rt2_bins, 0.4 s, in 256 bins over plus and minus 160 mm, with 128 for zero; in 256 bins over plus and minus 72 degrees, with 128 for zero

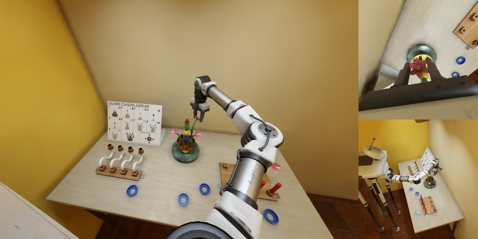R 840 143 1037, 0 0 -100, -51 -86 0, 42. Base. Camera 250 32 1486, 73 29 -62, 37 -93 0

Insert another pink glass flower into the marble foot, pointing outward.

0 128 128 120 128 128 128 170 128 128 128
